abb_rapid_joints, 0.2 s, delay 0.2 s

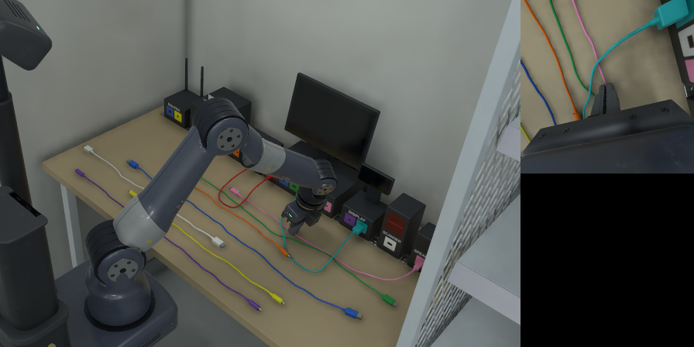R joints 24 45 77 16 63 -115, 530 -145 815, 4 26 -97, 99 -13 0, 2. Torso joints 401. Base. Camera -528 -834 1969, 62 48 -61, 66 -75 8
MoveAbsJ [23.8,44.8,77.4,16.4,62.9,-114.6], vmax, fine, tool0;
g_MoveTo 2.2;
Set_torso [400.6];
Set_base [0.0,0.0,0.0];

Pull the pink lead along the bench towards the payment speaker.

MoveAbsJ [28.9,49.2,68.6,15.3,68.4,-117.9], vmax, fine, tool0;
g_MoveTo 0.1;
